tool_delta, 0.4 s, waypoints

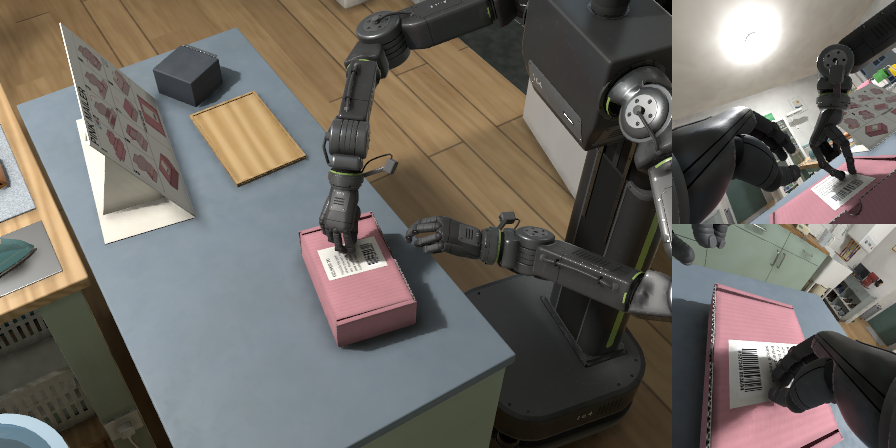R -26 1146 970, 11 99 -1, -36 3 -93, 8, tips 13 29 104, 20 50 105, 5 50 105, -8 34 56, -18 33 51. L 90 1075 914, -81 55 21, 56 83 3, 13, tips 13 -26 104, 20 -52 105, 6 -52 105, -8 -34 55, -18 -33 50. Base. Camera 2089, -4 75 66, 100 5 0

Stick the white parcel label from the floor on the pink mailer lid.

R503498498500500502501t499500500i500500500m500501501r499500500l500500500 L500500500500500500500t500500500i501500500m501501499r500500499l501500499 B500500500
